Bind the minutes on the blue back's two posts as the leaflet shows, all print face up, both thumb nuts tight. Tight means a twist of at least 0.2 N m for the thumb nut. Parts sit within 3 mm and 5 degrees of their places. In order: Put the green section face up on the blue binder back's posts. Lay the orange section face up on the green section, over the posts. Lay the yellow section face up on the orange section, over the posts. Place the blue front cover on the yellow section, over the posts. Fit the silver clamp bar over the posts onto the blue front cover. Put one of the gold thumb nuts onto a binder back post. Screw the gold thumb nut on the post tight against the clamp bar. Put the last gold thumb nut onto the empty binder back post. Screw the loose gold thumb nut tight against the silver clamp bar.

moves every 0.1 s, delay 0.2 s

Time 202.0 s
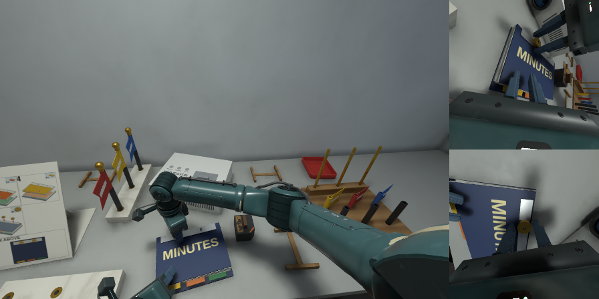C534 R460642340500600500442500581036e533584322 L461639314517557581578442524019e386572259 E478534

R499499501500459500500
R499500501500450500500
R500500501500448500500e501490506
R500500500500448500500
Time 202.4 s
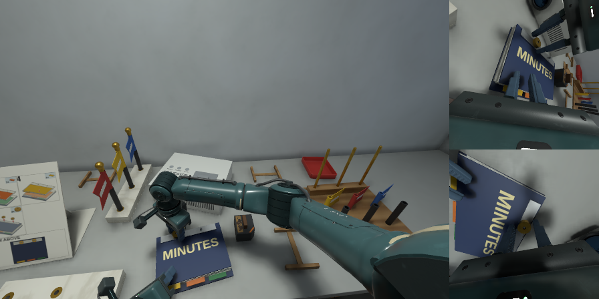C534 R460642340500600500414500551036e533582323 L461639314517557581578442524019e386572259 E478534

R500500500500448500500
R500500500500449500500
R499500500501449500500e500490505
R499501500501449500500
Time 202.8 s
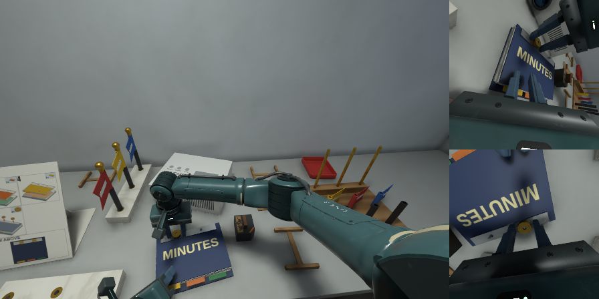C534 R460642340500600500403500475036e533579325 L461639314517557581578442524019e386572259 E478534

R500500500500448500500
R500500500500448500500
R500500501501448500500e499491504
R500501500501448500500
